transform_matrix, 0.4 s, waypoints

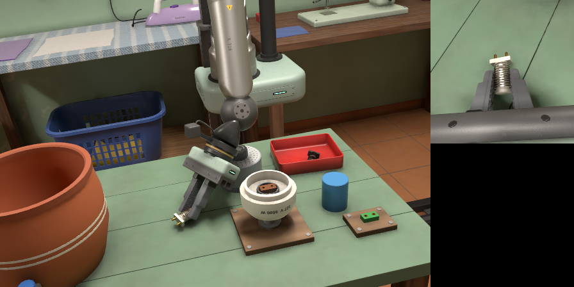R 610 -232 27, 35 -61 -71, -87 -50 -1, 19. Camera 1325 -263 551, -87 12 -47, 19 98 -10
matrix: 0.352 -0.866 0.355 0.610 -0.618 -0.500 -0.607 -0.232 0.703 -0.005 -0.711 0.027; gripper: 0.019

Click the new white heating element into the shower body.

matrix: 0.127 -0.988 0.089 0.603 -0.848 -0.155 -0.507 -0.209 0.515 -0.011 -0.857 0.074; gripper: 0.001
